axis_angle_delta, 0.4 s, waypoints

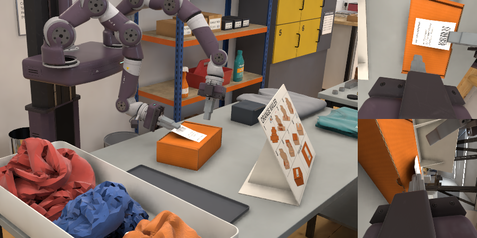R 446 -23 105, 97 2 -25, 25 0 97, 0. L 536 56 139, -1 -38 -93, -100 -1 1, 0. Base. Camera 1139 -1485 731, -40 85 -34, 90 43 3

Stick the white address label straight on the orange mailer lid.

right position: -0.2 -0.1 -0.8; rotation: -0.55 0.53 -0.65 0.7; gripper: 0.0
left position: 0.6 -6.9 -1.0; rotation: 0.96 -0.14 0.24 2.1; gripper: 0.0
base: -0.1 -0.1 0.0
